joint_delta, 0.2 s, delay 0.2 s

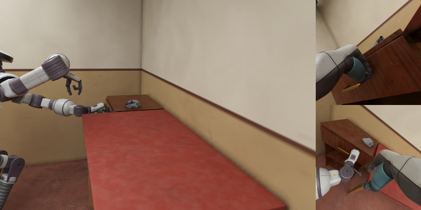R joints 41 112 19 142 82 -89 99, 530 -371 953, 1 0 -100, 75 -67 0, 24, tips 21 27 153, 22 88 155, 9 54 92. L joints 105 -9 -89 76 -23 -58 91, 817 -461 730, 68 -35 -64, -58 28 -77, 0, tips 20 -44 152, 28 -59 152, 8 -54 86. Torso joints 206. Base. Camera -792 -1807 1379, 85 46 -26, 48 -87 4

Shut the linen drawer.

R499499499499499501499499t500500500i500500500m500500500 L496502500502494498501501t500501499i501488504m500500500 B500500500
